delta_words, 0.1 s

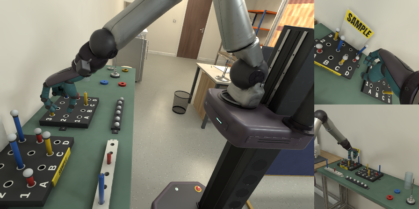R -248 295 446, -5 100 0, -99 -5 -10, 29, tips 15 25 124, 24 68 125, 6 69 125, -10 40 66, -22 39 59. Base. Camera 1283, 7 47 88, 99 -15 0

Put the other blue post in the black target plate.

R right 47 near 53 tipaway 0 close 1t500500500i500499500m500500500r500500500l500500500 B500500500
